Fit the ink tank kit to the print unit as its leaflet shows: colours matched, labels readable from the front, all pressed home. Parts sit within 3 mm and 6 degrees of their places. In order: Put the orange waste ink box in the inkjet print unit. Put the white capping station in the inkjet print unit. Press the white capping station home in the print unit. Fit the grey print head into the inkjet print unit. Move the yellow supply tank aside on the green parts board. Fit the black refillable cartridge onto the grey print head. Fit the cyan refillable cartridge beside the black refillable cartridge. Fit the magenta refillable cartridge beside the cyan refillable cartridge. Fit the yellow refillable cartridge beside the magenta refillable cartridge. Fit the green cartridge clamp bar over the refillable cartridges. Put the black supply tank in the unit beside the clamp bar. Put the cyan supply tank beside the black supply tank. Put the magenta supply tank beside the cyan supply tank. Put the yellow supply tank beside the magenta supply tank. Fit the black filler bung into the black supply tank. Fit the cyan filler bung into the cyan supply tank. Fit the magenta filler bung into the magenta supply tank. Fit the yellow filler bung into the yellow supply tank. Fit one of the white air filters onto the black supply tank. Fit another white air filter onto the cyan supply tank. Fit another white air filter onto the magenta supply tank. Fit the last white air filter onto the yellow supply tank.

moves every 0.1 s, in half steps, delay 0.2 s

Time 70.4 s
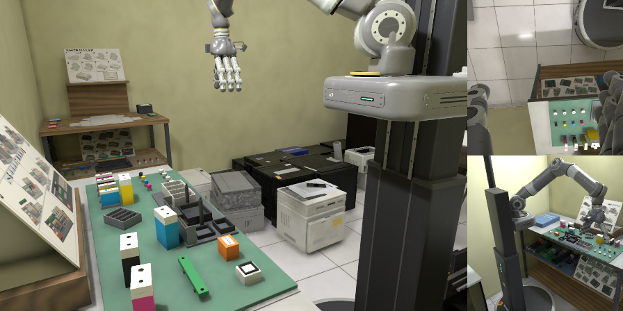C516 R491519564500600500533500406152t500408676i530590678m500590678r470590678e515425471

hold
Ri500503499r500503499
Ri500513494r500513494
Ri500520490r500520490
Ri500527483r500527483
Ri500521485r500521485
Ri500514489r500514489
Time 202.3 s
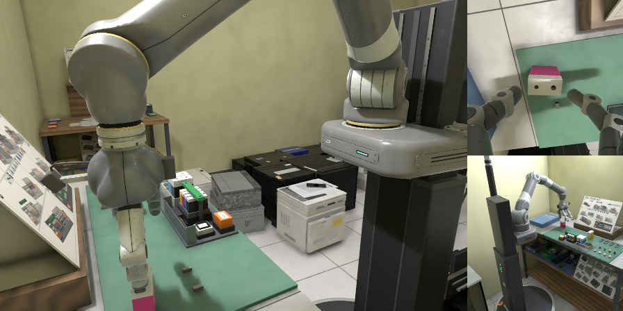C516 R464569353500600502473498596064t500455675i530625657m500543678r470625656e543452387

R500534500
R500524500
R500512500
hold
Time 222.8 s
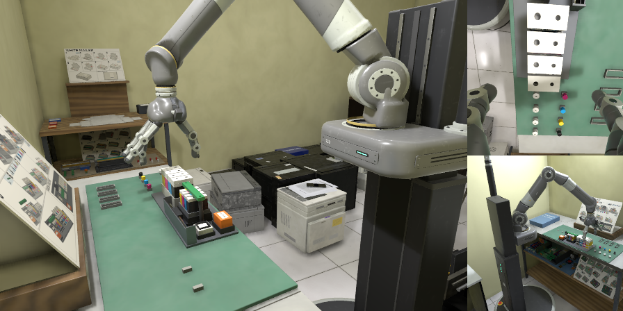C516 R451564479497600500411498454136t500419676i530624657m500579679r470624658e530437458

R489498512t500506500m500488500
R488498515t500507500m500488500
R484498516499500498500t500507500m500488500
R482500517t500508500m500488500
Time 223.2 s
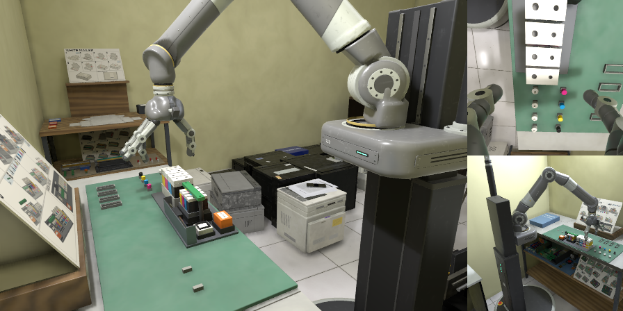C516 R449564482497600500411498454115t500427676i530624657m500565678r470624658e529438459

R481500519t500508499m500488500
R480500522t500509500m500488496
R478502522502500499500t500509500m500488490
R478502522t500510500m500487483
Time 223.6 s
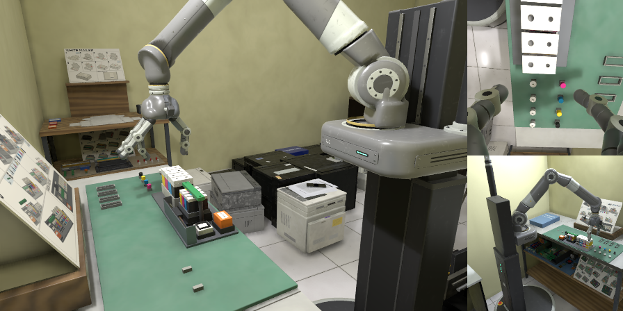C516 R445564486498600500411498454091t500436676i530624657m500550678r470624658e526440461

R476504523t500510500m500489487
R477502525500502500500t500510499m500489492
R479504524t500511493m500490498
R476506523499500498500t500512488m500494499
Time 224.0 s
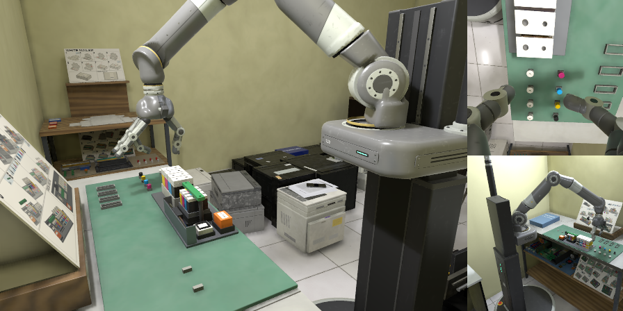C516 R440564491499600501411499454064t500446676i530625657m500533661r470624658e522444463

R476506523t500512484m500495500
R477506525t500512488m500496500
R479506524502500499500t500509493
R478508522t500507498
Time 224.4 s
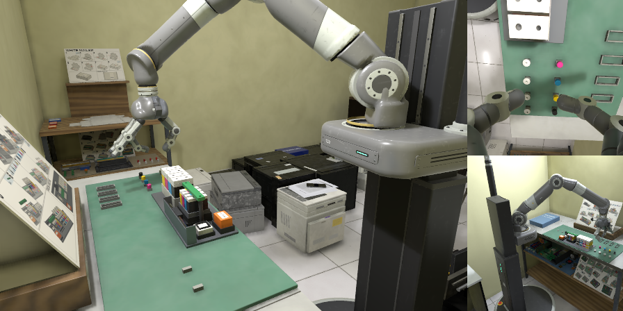C516 R434565497500600500411500455039t500462662i530625657m500525660r470624658e517450466

R478510522t500505500
R479510524t500505501
R478510522500500500500t500504500m500498499
R477510520t500506498i500496504m500493497r500498501
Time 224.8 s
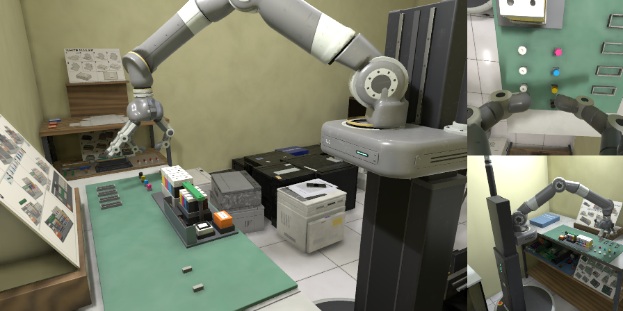C516 R430567502501600501411501455028t500471658i530625657m500522660r470624658e513456468

R478512522t500501499i500499500m500498499r500501499
R479512524502500499500t500501500i500501499m500502501r500503497
R478514522r500505496
R479516520500500500500m500503501r500504496
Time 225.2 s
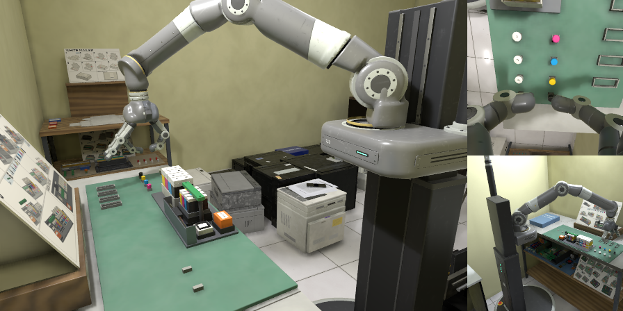C516 R425570507501600501411502455020t500475657i530622659m500519659r470621661e509462471

R482516521r500502498
R482516521500500500500
R481518517
R482520517
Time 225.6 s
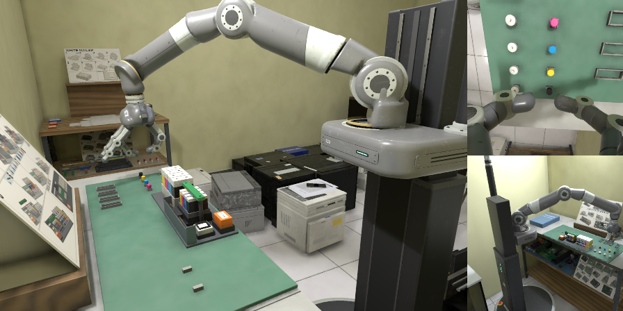C516 R420573512502600501411502455024t500475658i530625657m500522660r470624657e506471474

R484520516500500500500
R487518513
R491518510502500499500
R492518507
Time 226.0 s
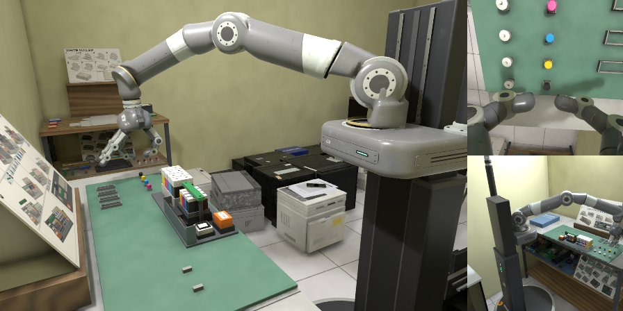C516 R416578516503600501411503455024t500475658i530625657m500522660r470625657e502482478

R494518506
R494516506
R497514503
R499512503
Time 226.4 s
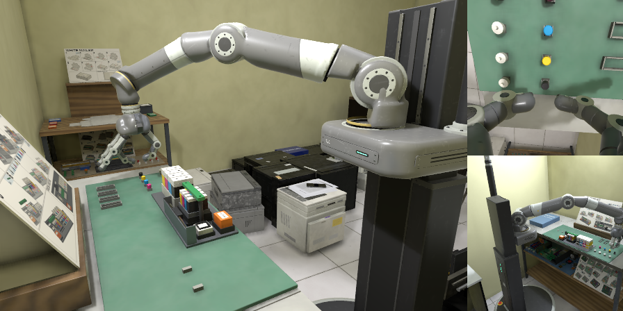C516 R415582517503600502411504455024t500475658i530625657m500522660r470625657e500487479

R499510503
R498508501
R500506500
R499504498
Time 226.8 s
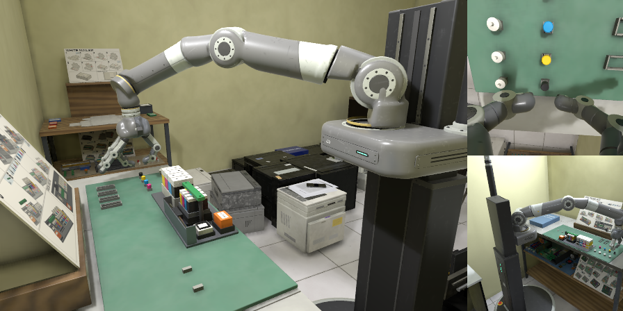C516 R414584518503600502411504455024t500475658i530625657m500522660r470625657e500489479

R500504500
hold
hold
hold
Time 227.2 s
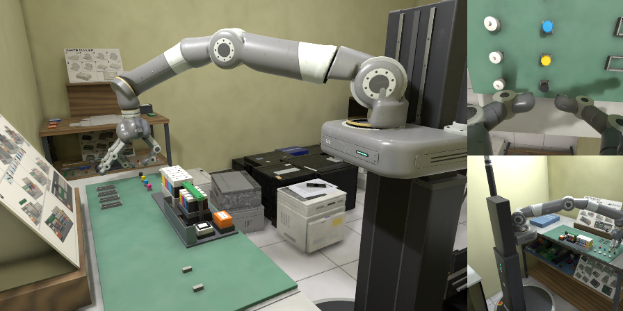C516 R414585518503600502411504455024t500475658i530625657m500522660r470625657e500489479

R499510498
R499524498
R499528498
R500526500
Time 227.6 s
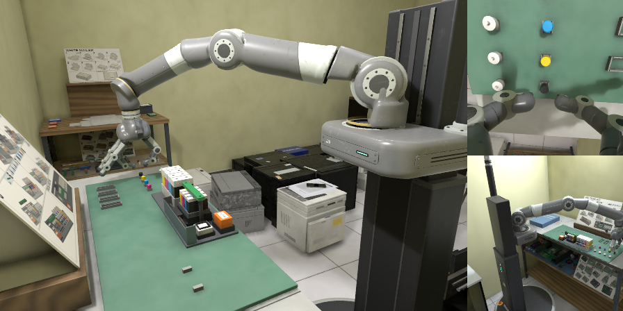C516 R414587518503600502411503455024t500475658i530625657m500522660r470625657e500490479

R500518500
R500510500
hold
hold
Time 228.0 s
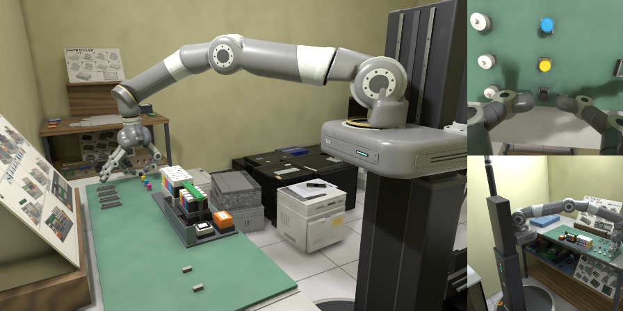C516 R414592517503600502411504455024t500475658i530625657m500522660r470625657e499493479

hold
Rt500505500m500495500
hold
Rt500505500m500495500
Rt500504500m500495500
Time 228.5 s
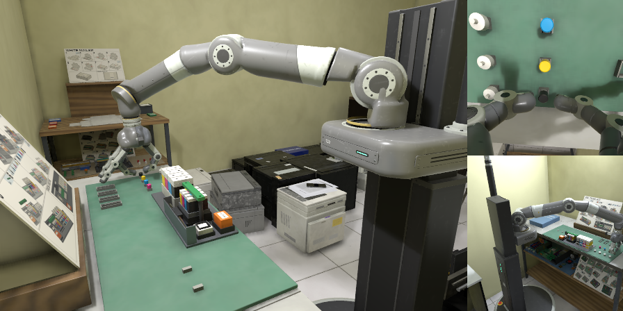C516 R414592517503600502411503455020t500477658i530625657m500520660r470625657e499493479

Rm500495500
Rt500503500m500495500
Rt500504500m500495500
Rt500504500m500495500
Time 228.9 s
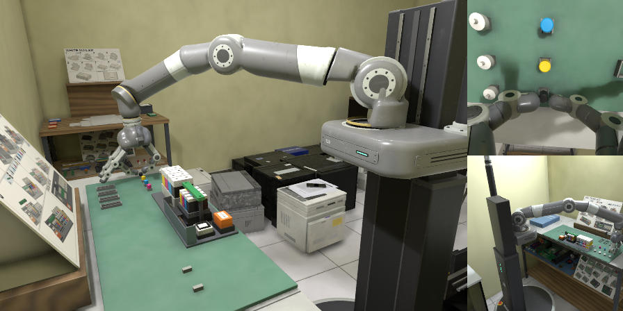C516 R414592517503600502411503455009t500481658i530625657m500513660r470625657e499493479

Rt500500499m500498499
Rt500503497i500495504m500493495r500496504
Rt500506495i500493506m500488492r500493506
Rt500508495i500493506m500488493r500493506
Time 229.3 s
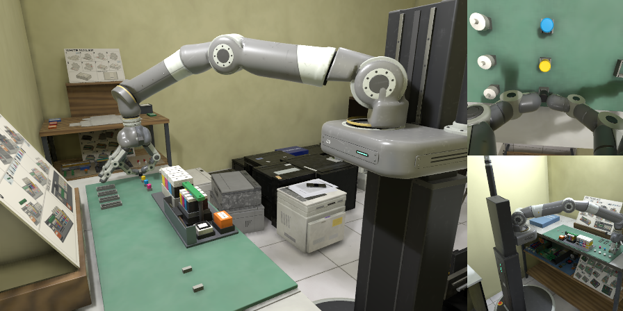C516 R414592517503600502411503455006t500482658i530624657m500512660r470624658e499493479

R500492500t500509495i500492506m500487493r500492506
R500476500i500492506r500492506
R507452491i500492506r500492506
R518432479i500492505r500492505
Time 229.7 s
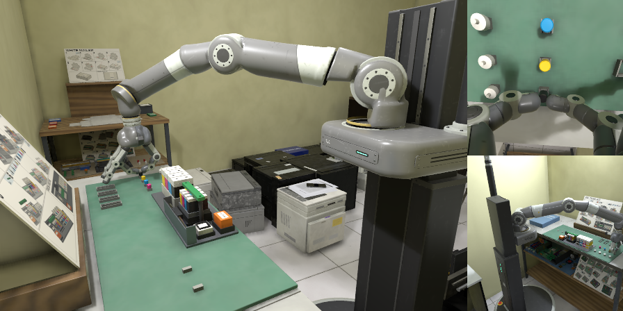C516 R414591517503600502411504455006t500482658i530615664m500511660r470615665e499493479

R533424461i500492505r500492505
R547432446i500492505r500494504
R557442434i500492505r500493504
R567452424r500496502
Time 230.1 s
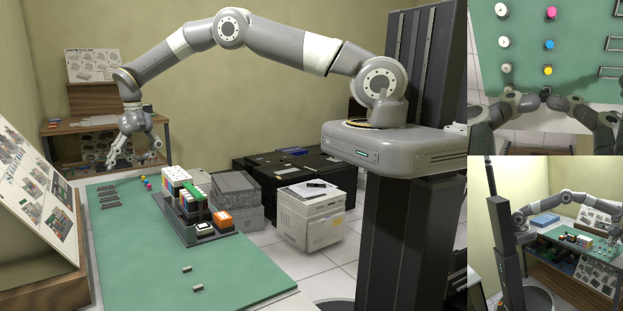C516 R421575510502600502411503455006t500482658i530605672m500511660r470605672e505471473

R572460416
R576468413i500499500r500498501
R577476410
R577482410i500499500r500497501
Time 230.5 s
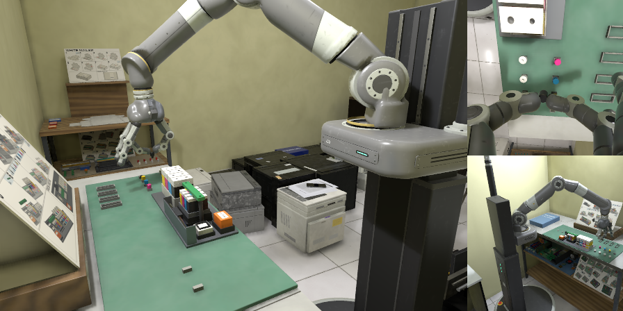C516 R434566494502600502411503455006t500482658i530599675m500511660r470601674e514453466

R577488410i500497501
R579496409
R576506414501500496500i500497501r500497501
R565516425
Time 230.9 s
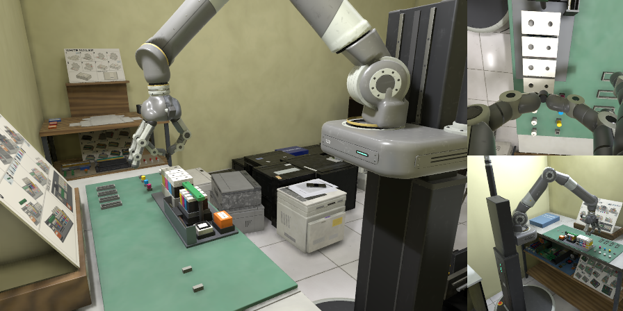C516 R454563471502600502411503455006t500482658i530596676m500511660r470597675e531436453

R549522441
R530526464
R514524485
R503514497
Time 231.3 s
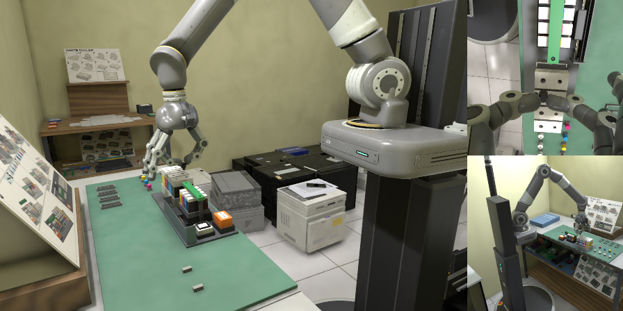C516 R465567459503600503411504455006t500482658i530594676m500511660r470595676e535432448

hold
hold
hold
R500502500498500501500
R500504500
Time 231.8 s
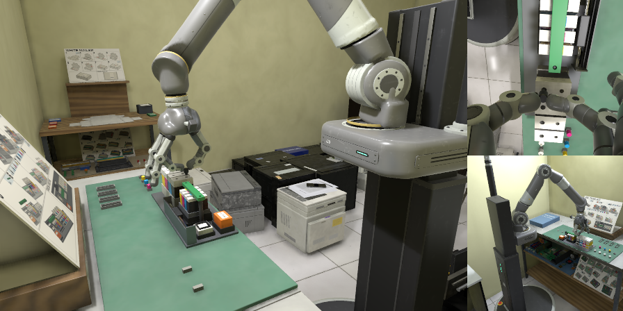C516 R466569458504600502411504455006t500482658i530594676m500511660r470595676e535432448

R500506500
R500506500
R500506500
R500504500
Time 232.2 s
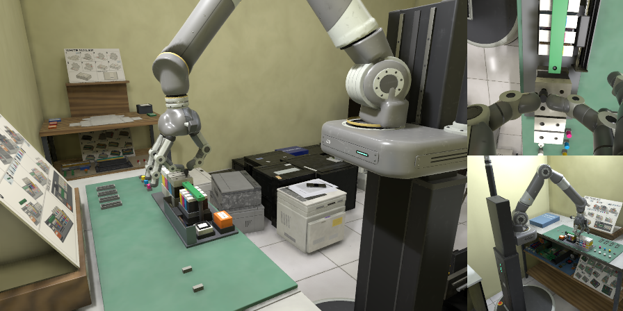C516 R465570458504600502411504455006t500482658i530594676m500511660r470595676e534433448

R500502500
hold
hold
R500502500t500513492i500502499m500481488r500501499
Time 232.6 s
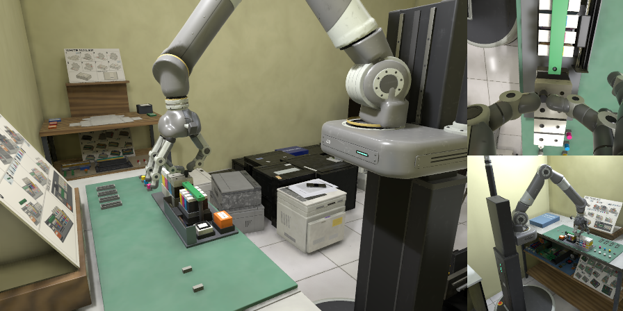C516 R465571458504600502411504455006t500482658i530594676m500511660r470595676e534433448

R498504501t500516490m500477485r500501500
R498506501t500517490i500501500m500476484
R500508500i500499500m500475484r500499500
R500510500
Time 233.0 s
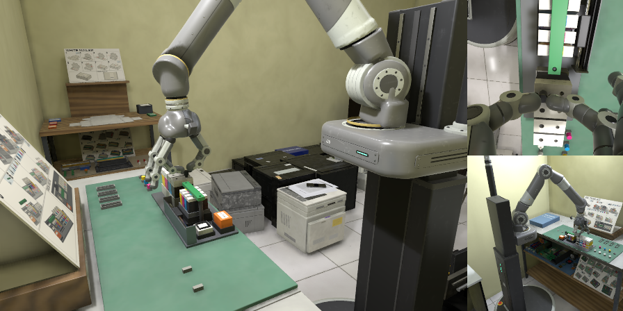C516 R465571458504600502411504455006t500482658i530596676m500511660r470596676e533433448

R500512500r500499500
R498516501
R500518500
R500520500
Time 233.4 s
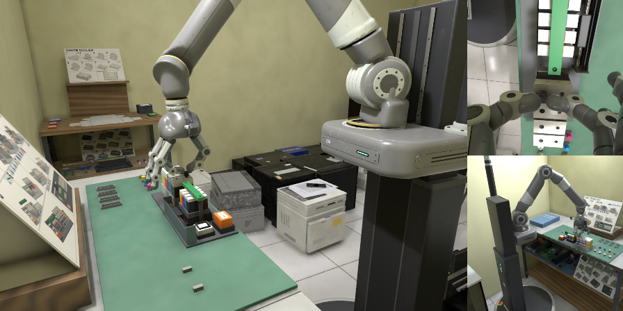C516 R465572458503600502411504455006t500482658i530594676m500511660r470594676e533433448

R500520500
R500516500
hold
hold
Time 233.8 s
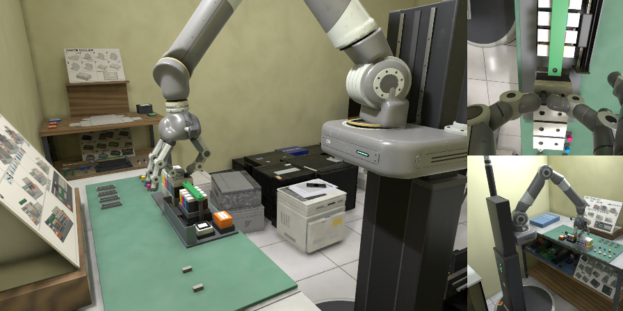C516 R465573458503600502411504455006t500482658i530594676m500512660r470595676e532434448

R500512500t500509495m500486492
R500506500t500500499m500499500
R500504500t500498500m500501500
R500500500t500497500m500503500
R500496500t500496500m500505500
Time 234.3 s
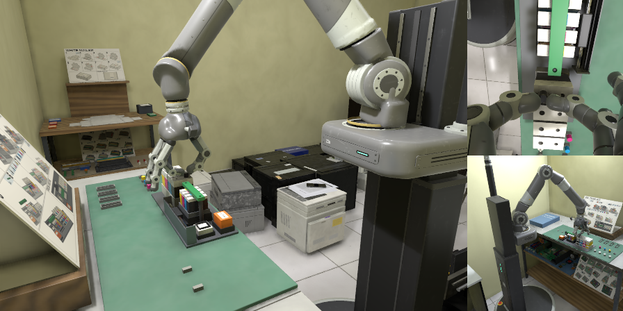C516 R465573458503600502411504455006t500482658i530594676m500511660r470595676e532434448

R500492500t500492500i500509496m500510500r500509496
R500486500t500495500i500519490r500516491
R500482500i500517490r500517490
R500478500i500516489r500516490
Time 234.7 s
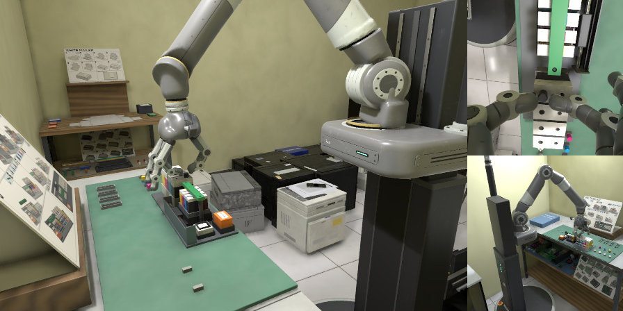C516 R465572458503600502411504455015t500478658i530596675m500516660r470597675e533434448

R500480500i500512491r500512492
R500488500r500510492
Rt500501500i500506496r500507494
Ri500504497
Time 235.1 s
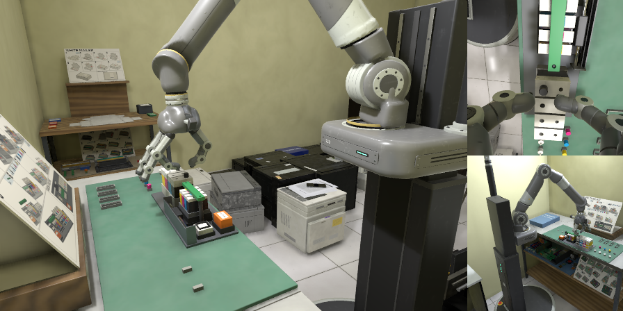C516 R465568458503600502411504455024t500475658i530618662m500522660r470618663e536432448

hold
R499498503
R482494517
R464488536
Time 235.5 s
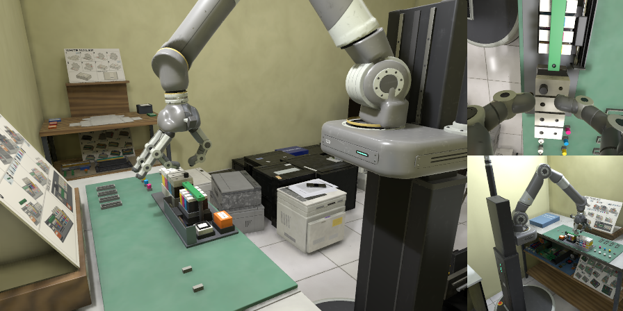C516 R465567458503600502411504455023t500475658i530624657m500522660r470624657e536432448

R439496561
R419506579
R408518589
R407528591
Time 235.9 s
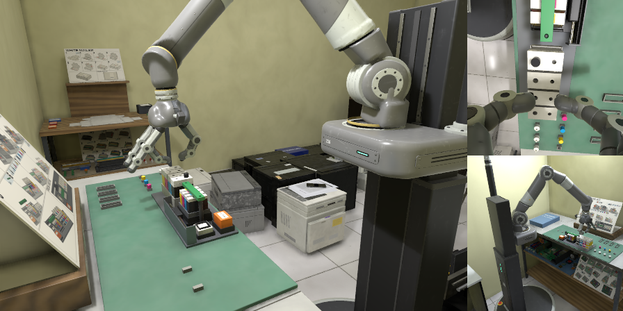C516 R455566468504600502411504455023t500475658i530624657m500522660r470624657e531435451

R411538590
R415550584
R429562569
R446568552501500504500
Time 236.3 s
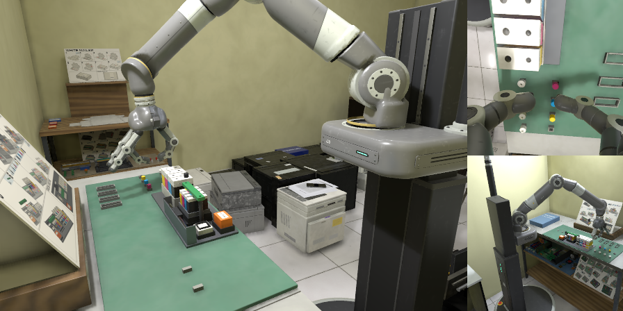C516 R435573488505600501411505455023t500475658i530624657m500522660r470624657e515451461

R470558529
R489540510
R496518501
hold
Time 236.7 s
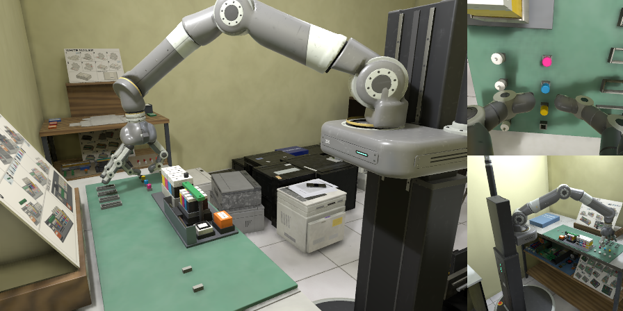C516 R425586498504600501411504455023t500475658i530624657m500522660r470624657e505469468

hold
hold
R501508497
R501516496
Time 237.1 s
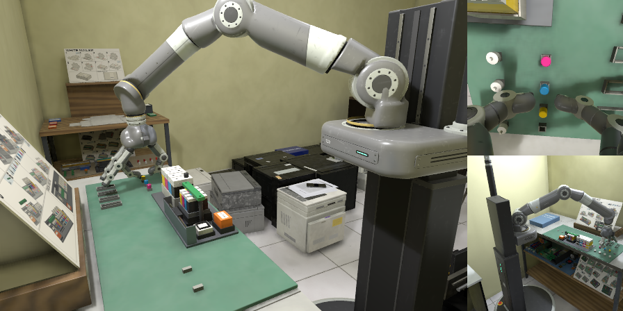C516 R425587498503600502411504455023t500475658i530624657m500522660r470624657e504470469

R501520497
R500518500
R500512500
R500506500
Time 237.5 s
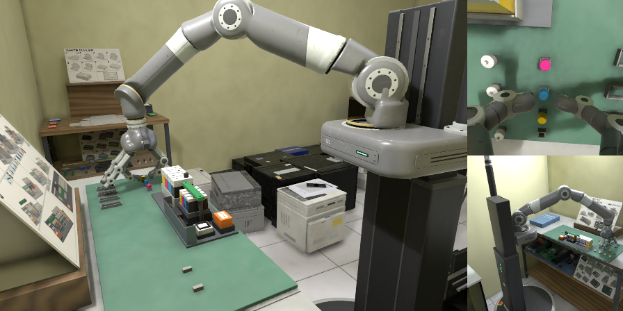C516 R425591497503600502411504455023t500475658i530624657m500522660r470624657e503472469

hold
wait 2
Rt500505500m500495500
hold
hold
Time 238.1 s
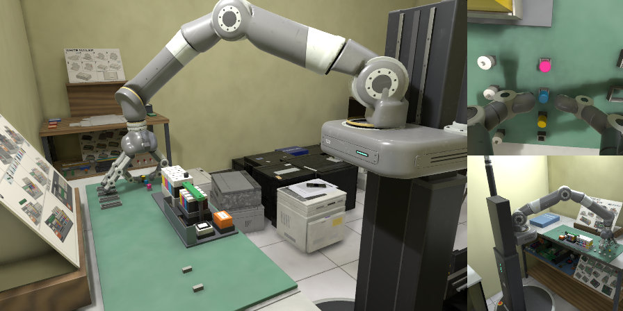C516 R425592497503600502411504455023t500475658i530624657m500522660r470624657e503472469

Rt500503500m500495500
Rt500503500m500495500
Rt500503500m500495500
Rt500504500m500495500
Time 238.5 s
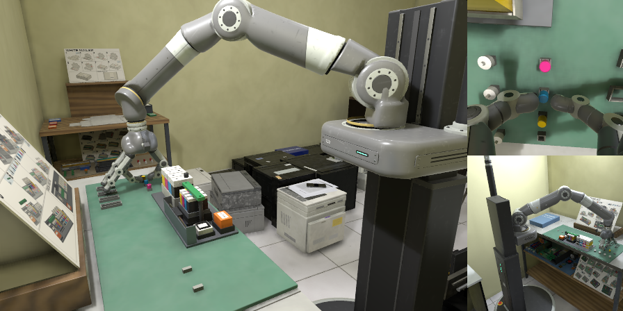C516 R425592497503600502411504455013t500480658i530624657m500517660r470624657e503472469

Rt500504500m500495500
Rt500500499m500498499
Rt500503497i500496503m500493496r500496504
Rt500506495i500493506m500489492r500493506
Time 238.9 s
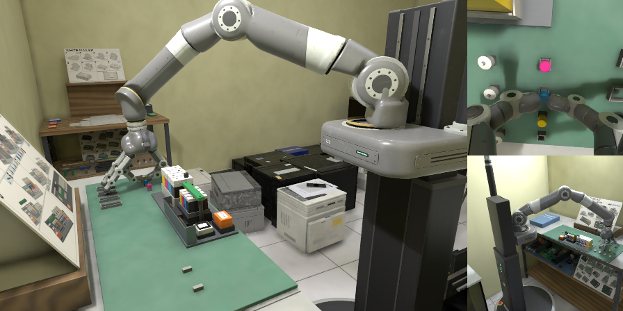C516 R425592497503600502411503455006t500483659i530624657m500512661r470624657e503472469

Rt500508495i500492506m500488492r500493506
R500492500t500509495i500492506m500487492r500492506
R499476498i500492506m500487493r500492506
R506452494i500492505r500492506
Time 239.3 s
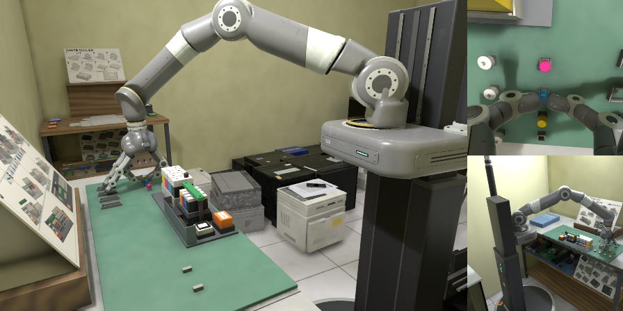C516 R425592497503600502411504455006t500482658i530617663m500512660r470618663e503472469

R516428486i500492505r500492505
R531416472i500492505r500492505
R553416456i500492505r500493504
R569428442i500492505r500493504e559412456
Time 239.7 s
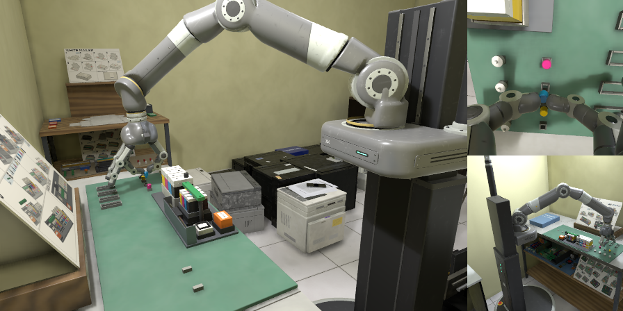C516 R427579495502600502411503455006t500482658i530607670m500512660r470608670e509461466

R580444432i500493504
R586462426501500496500
R590478422i500498501r500497501
R583496429501500496500
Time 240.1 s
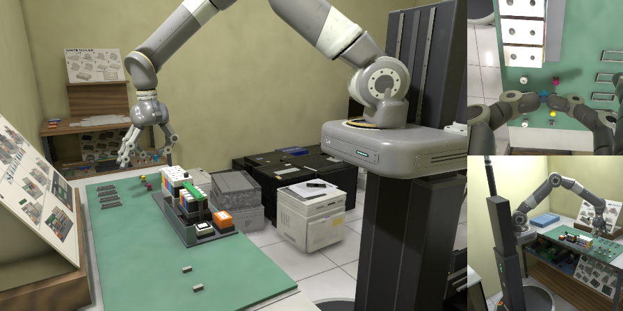C516 R440566484502600502411503455006t500482658i530599675m500512660r470601674e520445459

R573514437i500499500r500497501
R550526455r500496501
R524528479
R508522493i500498500
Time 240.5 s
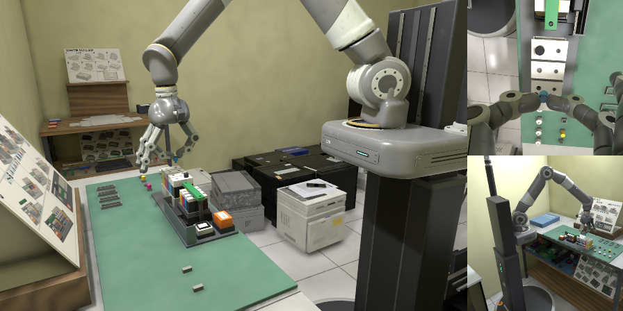C516 R460565467503600503411504454006t500482658i530596676m500512660r470597675e533434450

hold
R502502499
hold
hold
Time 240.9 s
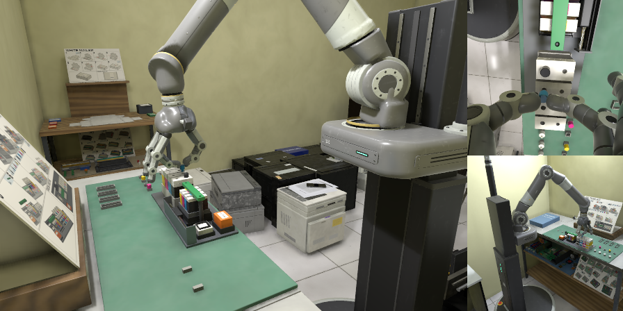C516 R462569465504600503411505455006t500482658i530594676m500512660r470594676e532434450

R498504501501500497500
R498506501
R498508501
R500506500
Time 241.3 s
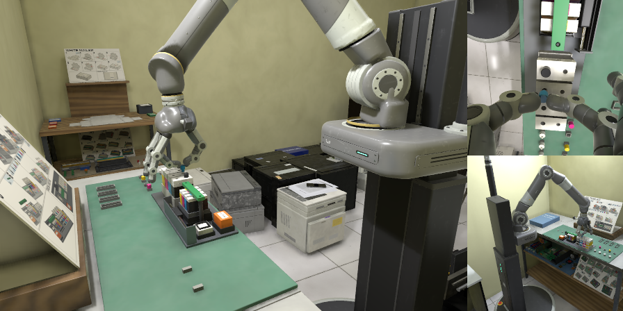C516 R462570465505600503411506455006t500482658i530594676m500512660r470594676e531435450

R500504500
R500506500
hold
hold
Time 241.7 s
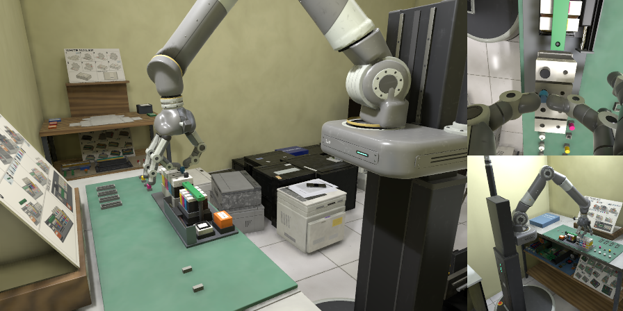C516 R462571465505600503411506455006t500482658i530594676m500512660r470594676e530436450

hold
Rt500514492i500502499m500481488r500503499
R499504498t500517490i500502500m500476484r500502500
R499506498i500501500r500501500
R499510498t500518489m500475484
